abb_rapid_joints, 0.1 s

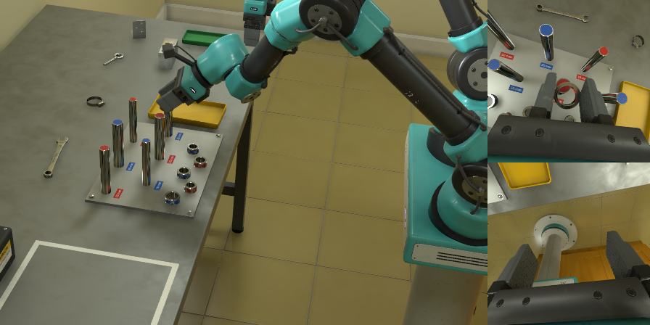R joints -7 26 108 -26 51 24, 582 -275 213, 0 0 -100, 0 -100 0, 94. L joints -16 47 109 -123 37 -50, 737 33 163, 74 10 -66, 13 -99 0, 34. Camera 337 1630 1122, 11 -82 -57, -98 -17 6
T_ROB_R: MoveAbsJ [-6.6,26.3,108.4,-26.1,50.7,24.2], vmax, fine, tool0;
T_ROB_R: g_MoveTo 94.0;
T_ROB_L: MoveAbsJ [-16.0,46.5,109.2,-122.8,37.5,-49.9], vmax, fine, tool0;
T_ROB_L: g_MoveTo 34.0;

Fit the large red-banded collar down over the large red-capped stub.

T_ROB_L: MoveAbsJ [-14.8,47.7,107.2,-123.1,36.6,-51.0], vmax, fine, tool0;
T_ROB_L: g_MoveTo 0.2;
